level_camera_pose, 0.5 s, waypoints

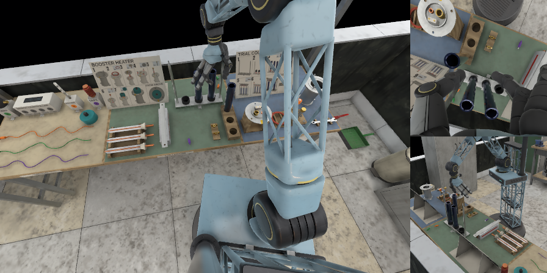R 65 621 673, 13 97 -19, -90 3 -44, 57, tips 0 -41 175, 30 124 157, 0 39 178, -30 124 157. Camera 1687, 0 88 47, 100 0 0
R516655418513597481410503456057t500500500i500500500m500500500r500500500

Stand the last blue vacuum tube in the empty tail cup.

R527655411484596475403489520057
